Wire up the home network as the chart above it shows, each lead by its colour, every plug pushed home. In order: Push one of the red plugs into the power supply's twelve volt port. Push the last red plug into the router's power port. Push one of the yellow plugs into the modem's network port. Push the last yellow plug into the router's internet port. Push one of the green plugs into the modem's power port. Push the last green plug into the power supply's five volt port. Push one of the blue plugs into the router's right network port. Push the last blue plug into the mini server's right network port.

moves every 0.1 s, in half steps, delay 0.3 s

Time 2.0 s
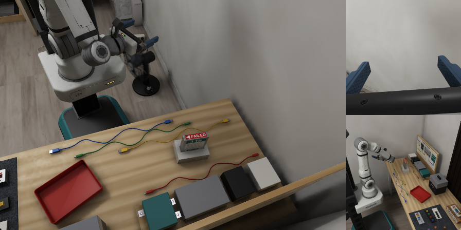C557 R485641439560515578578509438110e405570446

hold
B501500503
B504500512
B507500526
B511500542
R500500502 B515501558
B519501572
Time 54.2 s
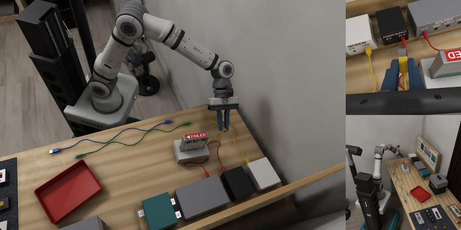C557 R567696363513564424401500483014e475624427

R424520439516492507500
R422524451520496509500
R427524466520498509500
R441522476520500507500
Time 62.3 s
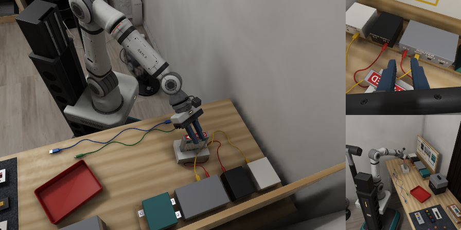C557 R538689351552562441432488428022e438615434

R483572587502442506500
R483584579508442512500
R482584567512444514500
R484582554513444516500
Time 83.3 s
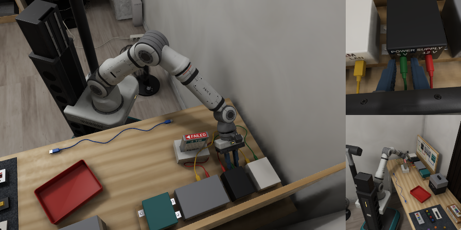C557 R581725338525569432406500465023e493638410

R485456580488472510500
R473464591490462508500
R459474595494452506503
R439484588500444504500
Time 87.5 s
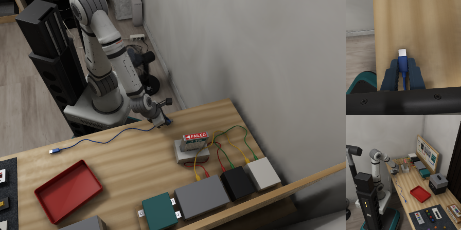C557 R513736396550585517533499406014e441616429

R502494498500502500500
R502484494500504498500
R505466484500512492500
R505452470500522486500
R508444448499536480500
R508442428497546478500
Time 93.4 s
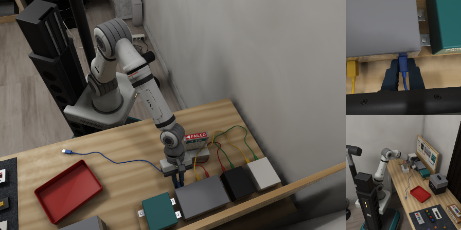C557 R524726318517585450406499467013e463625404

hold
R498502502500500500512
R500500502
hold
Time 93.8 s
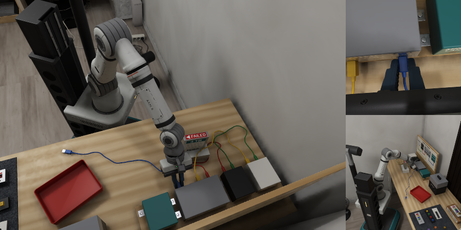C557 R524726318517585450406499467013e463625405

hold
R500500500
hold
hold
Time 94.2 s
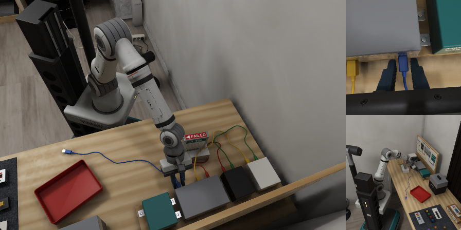C557 R524726318517585450406499467025e463624405

hold
R500494502
R498486504500502502500
R488476510500506504500
R475470515500512506500
R455466523500524512500
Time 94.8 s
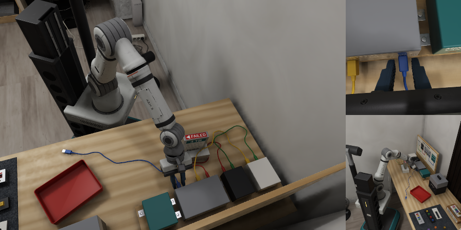C557 R524726318517585450406499467025e463624405

R433464526497534516500
R411468525495544518500
R391474526491550520500
R383482524489554518500
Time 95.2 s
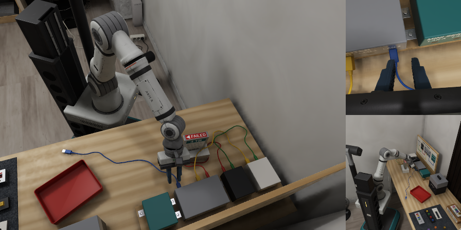C557 R517720322505586448403493479025e460622409

R379488526487556516500
R379494526488558514500
R381496526486558512500
R385500528486558508500
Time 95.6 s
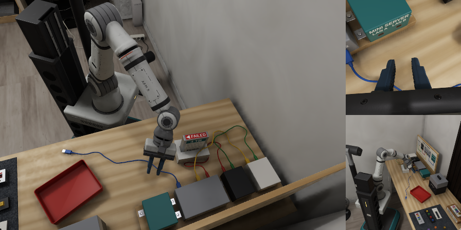C557 R495714327476581446403481514025e454619415

R385502530486558506500
R387504532486558506500
R391506532486558506500
R393508534488558504500
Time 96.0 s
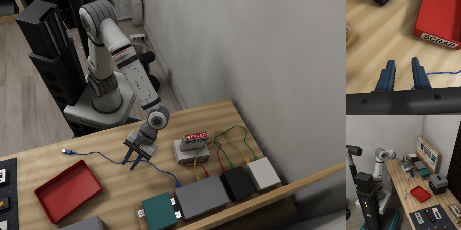C557 R471714333451573453418479554025e450618418

R393510536488558504500
R395512537488558502500
R399514535488558502500
R401518533488558500500
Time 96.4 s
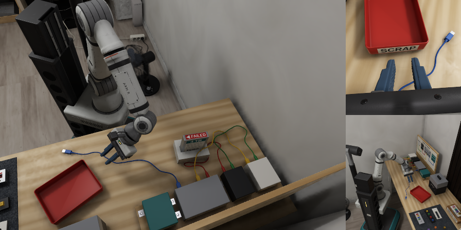C557 R448715339433568470447484583025e447618418

R405522533488556498500
R419524529488550498500
R437524522490542498500
R457520515492530498500
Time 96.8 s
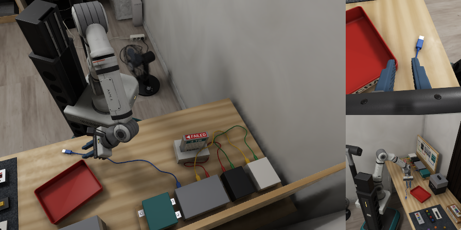C557 R428718347425566494485493599025e444618415

R472516509494518498500
hold
R496502500500502500500
R500500500
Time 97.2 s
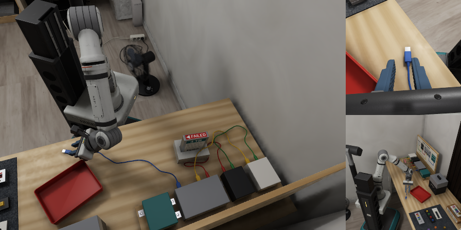C557 R416722351427568509512500599025e442619411

hold
hold
R496504502
R492512504
R486522506500502500500
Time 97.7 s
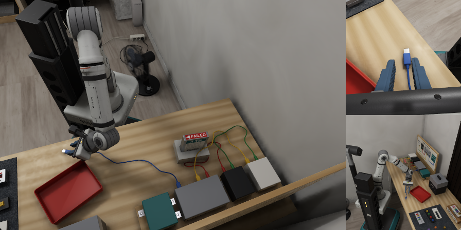C557 R415723351427568510513500599025e441619410

R482530507
R480536507
R480536507
R482532505
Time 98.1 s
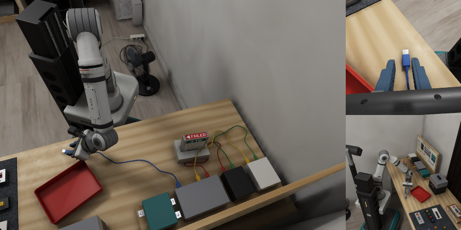C557 R413726352427568511514500599025e441619409

R486524506
R492516504
R494508502
R496506500500502500474
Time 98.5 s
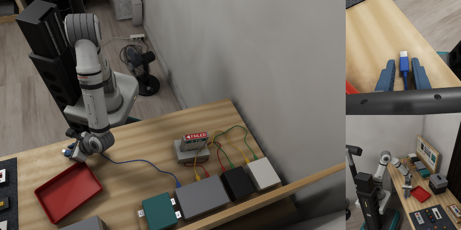C557 R408733353427568510514500599025e441621404

hold
hold
hold
hold
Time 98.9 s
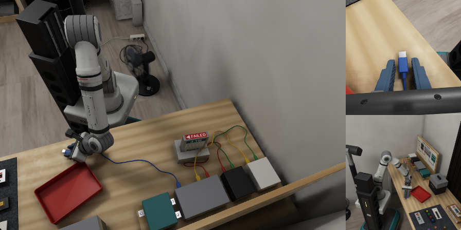C557 R408734354427568511515500599026e441621403

hold
R496506498
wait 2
R498496498498498500500
R504486498498496500500
R514472498498488502500
R526462495498478502500
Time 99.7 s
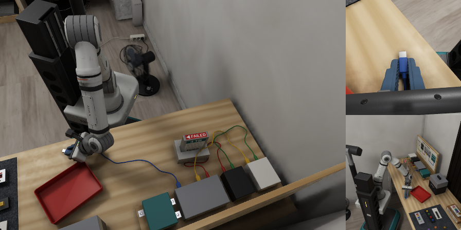C557 R408734354427568511515500599013e441621403

R542456489494466502500
R558454486492456502500
R575458482490448502500
R585464479490446502500
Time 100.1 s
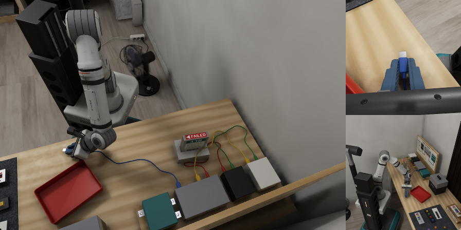C557 R411730353426567504507501600013e441619409

R589472477490444500500
R591480475492444500500
R591486469492444500500
R593490465492442500500
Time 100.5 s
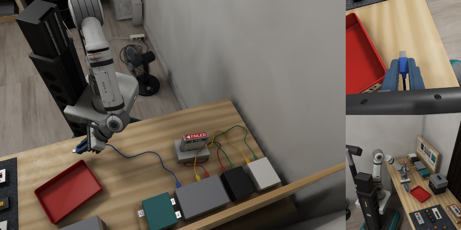C557 R425721350429565474472508596013e440616424

R593492461492442500500
R593494457492442500500
R592498449494442500500
R592502447494442502500
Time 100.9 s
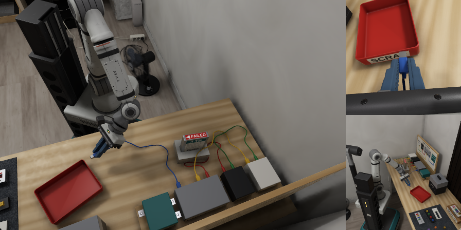C557 R444718343445563444437513576013e438616430

R592504445496442504500
R592506445498442504500
R586508445500442504500
R578512447502444508500
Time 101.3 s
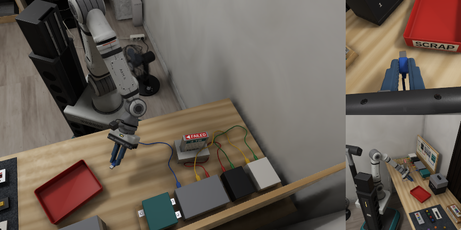C557 R463717334472559424411515544013e440616429

R570516450506444510500
R559520456510446512500
R539522465512454512500
R525522473510464512500
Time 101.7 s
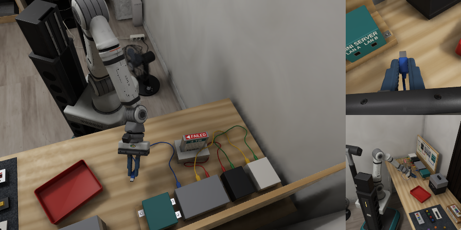C557 R481719323502558419401511505013e444617423

R513518482508476510500
R504514490506484508500
hold
R498502498502498502500
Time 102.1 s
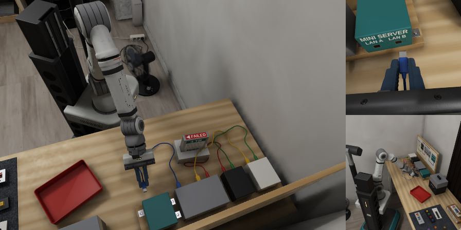C557 R491723315523565427404502472013e447618415

hold
hold
R502500496
R504500494
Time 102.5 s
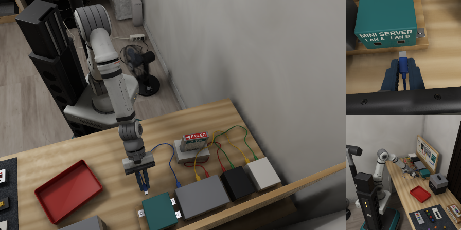C557 R492725314525568431406500466013e447619412

R506502488
R506504486500498500500
R507504484
R506502486
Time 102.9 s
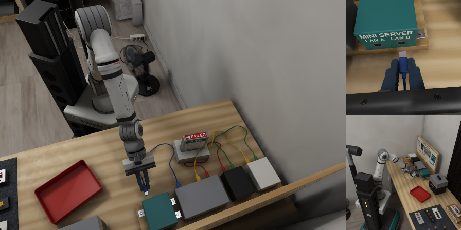C557 R492725313525568431406500466013e447619412

R504500486
R504500488
R504500490
R504500490
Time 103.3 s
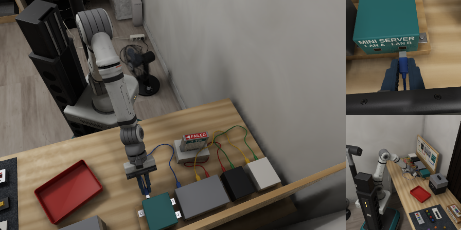C557 R493726310525568431406500465013e449620409

R502502490
R502502492
R502502492
hold
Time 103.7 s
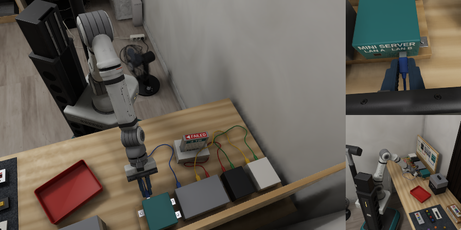C557 R494726308525568431406500465013e449621407

hold
hold
R502500492498500500500
R504500488
